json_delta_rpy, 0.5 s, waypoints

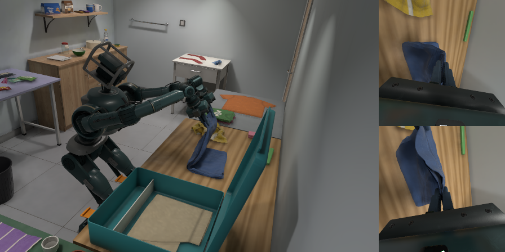R 631 -42 1029, 52 22 -83, 85 0 53, 6. L 628 99 1021, 54 0 -84, 82 -24 52, 6. Base. Camera 861 -1313 1646, -22 87 -45, 95 29 9

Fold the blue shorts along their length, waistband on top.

{"right": {"position": {"x": -26.2, "y": -0.7, "z": 0.3}, "rotation": {"roll": 0.0, "pitch": 0.1, "yaw": 0.0}, "grip": 0.05}, "left": {"position": {"x": -26.5, "y": -1.3, "z": 0.1}, "rotation": {"roll": 0.0, "pitch": 0.2, "yaw": 0.0}, "grip": 0.00}, "base": {"forward": 24.5, "left": 0.6, "turn_left": 0.1}}
